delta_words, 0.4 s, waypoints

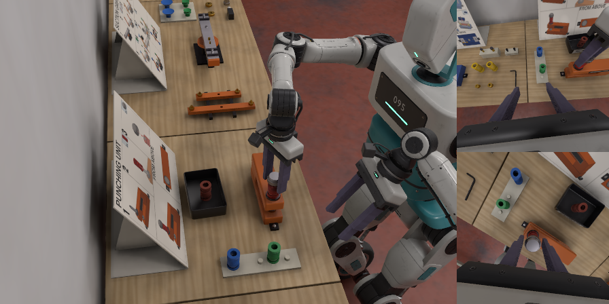R 134 1005 945, 0 100 0, -56 0 83, 49. L 267 953 773, -52 85 -11, -21 0 98, 71. Base. Camera 1146, 1 69 72, 100 -1 0

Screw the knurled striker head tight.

R right 0 ccw 23 close 20 B500500500
